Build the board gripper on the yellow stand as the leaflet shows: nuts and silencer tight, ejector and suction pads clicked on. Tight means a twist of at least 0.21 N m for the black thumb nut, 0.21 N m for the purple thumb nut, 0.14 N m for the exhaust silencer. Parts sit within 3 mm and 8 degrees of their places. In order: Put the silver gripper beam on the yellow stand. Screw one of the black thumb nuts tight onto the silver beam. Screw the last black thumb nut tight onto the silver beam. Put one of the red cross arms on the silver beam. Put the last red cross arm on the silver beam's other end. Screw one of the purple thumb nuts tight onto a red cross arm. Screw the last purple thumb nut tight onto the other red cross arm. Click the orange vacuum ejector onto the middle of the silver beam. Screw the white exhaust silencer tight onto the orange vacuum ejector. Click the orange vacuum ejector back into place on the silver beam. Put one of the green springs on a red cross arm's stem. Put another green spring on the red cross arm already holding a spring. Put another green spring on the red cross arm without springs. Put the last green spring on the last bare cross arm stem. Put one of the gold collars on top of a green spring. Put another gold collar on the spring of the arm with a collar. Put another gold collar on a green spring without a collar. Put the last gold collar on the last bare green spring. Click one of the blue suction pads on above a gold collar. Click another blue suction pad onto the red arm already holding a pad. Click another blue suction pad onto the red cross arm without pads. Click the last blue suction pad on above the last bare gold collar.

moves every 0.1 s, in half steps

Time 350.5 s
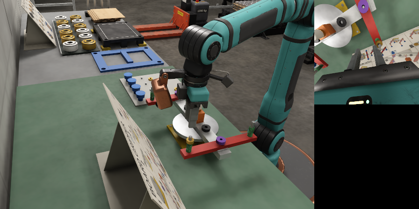C533 R528618410500600500513500401034

R505510640
R505516642
R503518642500498502500
R502518644
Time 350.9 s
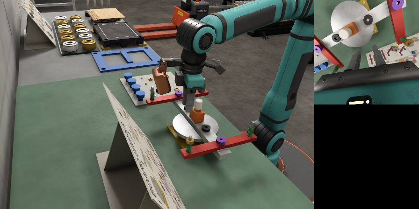C533 R528621433500600499514499401034

R504518644
R503518644
R503518642
R503518642
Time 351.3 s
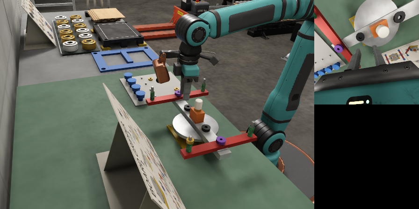C533 R529624455500600499514499401034

R503518642502498500500
R503518644
R505518644
R504518644
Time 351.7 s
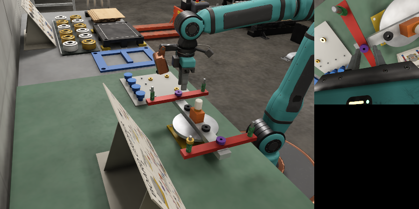C533 R529627478500600499515499401034

R504518642
R502518642
R504518642
R504520644504498501500
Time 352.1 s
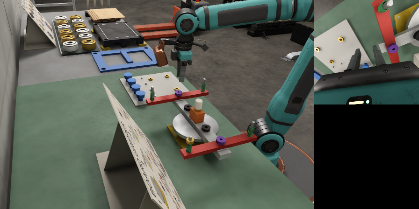C533 R529630500500600499515499401034

R504526640
R504542630
R504560614
R502580587
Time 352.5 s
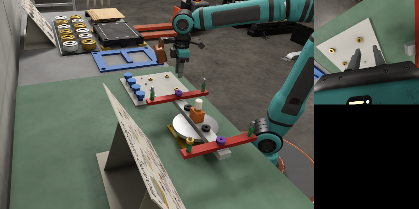C533 R530637520500600499516499401034

R503592559
R501582533
R502562514
R501536506
